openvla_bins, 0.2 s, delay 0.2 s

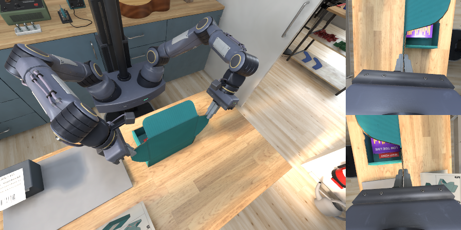R -137 121 526, 32 47 82, 50 65 -57, 3. L 146 -1 643, -38 74 56, -49 -67 55, 2. Base. Camera 714, 10 -56 -82

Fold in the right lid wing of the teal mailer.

127 123 132 126 145 145 0 123 125 131 126 112 106 0 128 128 128
